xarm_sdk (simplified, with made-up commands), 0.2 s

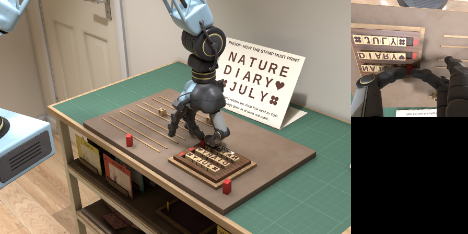R 512 -302 56, 2 3 -100, 29 96 3, 7, tips 0 -18 157, 30 96 176, 0 12 159, -30 95 176. Camera -443 -854 695, 74 49 -46, 53 -84 -5
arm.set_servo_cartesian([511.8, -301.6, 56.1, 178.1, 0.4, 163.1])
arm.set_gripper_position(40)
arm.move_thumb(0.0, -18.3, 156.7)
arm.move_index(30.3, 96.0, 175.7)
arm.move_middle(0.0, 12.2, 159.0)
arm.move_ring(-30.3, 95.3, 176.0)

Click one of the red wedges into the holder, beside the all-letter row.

arm.set_servo_cartesian([511.8, -301.0, 53.6, 178.0, 0.3, 163.2])
arm.set_gripper_position(44)
arm.move_thumb(0.0, -19.3, 156.7)
arm.move_index(30.3, 96.5, 176.1)
arm.move_middle(0.0, 12.7, 159.5)
arm.move_ring(-30.3, 95.8, 176.4)
